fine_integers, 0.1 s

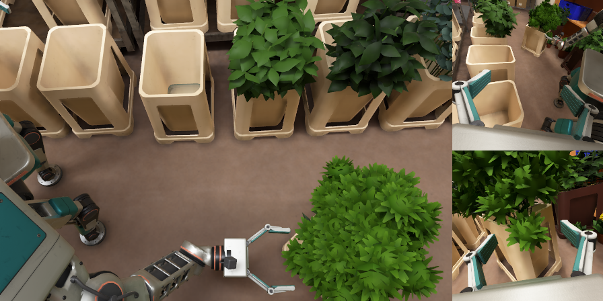R 554 -723 340, 73 -68 -7, -69 -73 0, 133. L 359 261 582, 38 -82 -42, -91 -42 0, 144. Camera 399 -673 1237, 25 31 -92, 73 -68 -3
55361,-72330,33968,18457,-7306,17263,13261,35891,26115,58246,19012,-12071,12097,14400

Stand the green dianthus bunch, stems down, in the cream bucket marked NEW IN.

53127,-70177,34562,19013,-7471,16838,13259,35896,26114,58252,19014,-12072,12099,14400
